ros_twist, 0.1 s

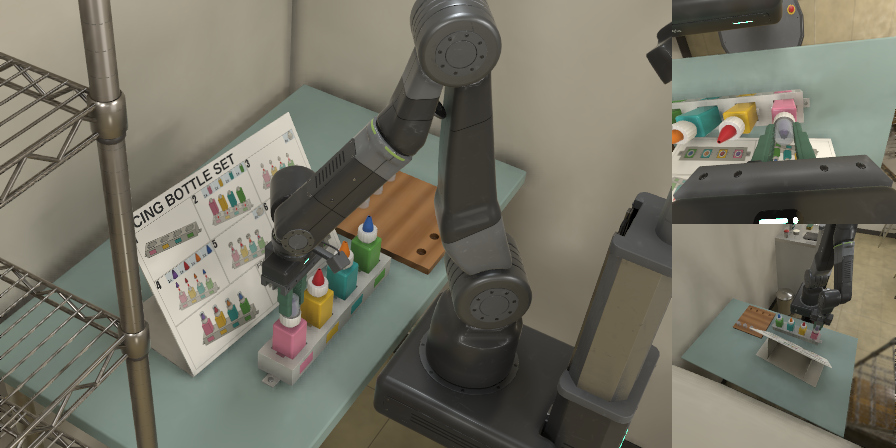R 340 113 148, 0 0 -100, 2 100 0, 25. Base. Camera -210 1024 1242, 35 -67 -65, -86 -51 6

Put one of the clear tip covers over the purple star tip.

twist: {linear: {x: 0.000, y: 0.000, z: 0.000}, angular: {x: 0.00, y: 0.00, z: 0.00}}
gripper: {position: 0.058}
cmd_vel: {linear: {x: 0.000, y: 0.000}, angular: {z: 0.00}}
